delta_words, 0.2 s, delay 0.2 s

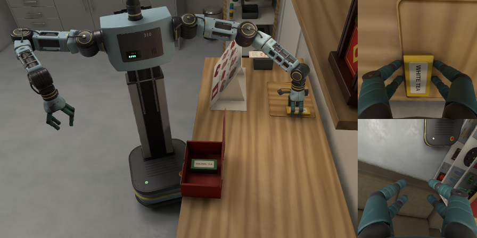R -557 830 961, 10 99 -7, 97 -9 23, 41, tips 18 -28 131, 19 29 131, -19 29 131, -19 -28 131. L 504 1011 1167, 6 100 -1, 15 0 99, 61, tips 19 39 131, 19 -38 131, -19 -38 131, -19 39 131. Base. Camera 1033, -5 66 75, 100 8 0

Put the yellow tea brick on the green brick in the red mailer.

R right 0 close 1t500500500i500500500m500500500r500500500 L right 0 close 25t500491500i500510500m500510500r500490500 B500500500
